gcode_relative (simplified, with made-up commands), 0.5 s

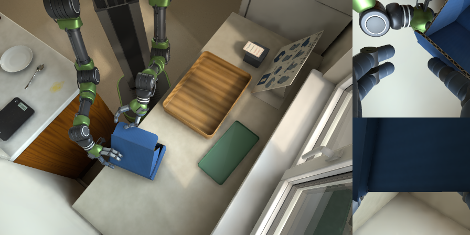R 722 -231 912, 65 67 -37, -12 57 82, 96, tips 0 -57 145, 12 56 147, -12 56 147. L 586 -129 1070, 29 -88 -38, 59 47 -66, 39, tips 0 29 145, 12 -28 147, -12 -28 147. Base. Camera 1046 45 2120, -36 8 -93, 28 96 -3

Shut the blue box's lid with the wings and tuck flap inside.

T1 G91 G1 X-7.1 Y3.1 Z0.9 A1.3 B1.4 C-2.9 S93.8
T2 G91 G1 X-2.9 Y6.0 Z-34.9 A0.0 B0.0 C-1.5 S39.5
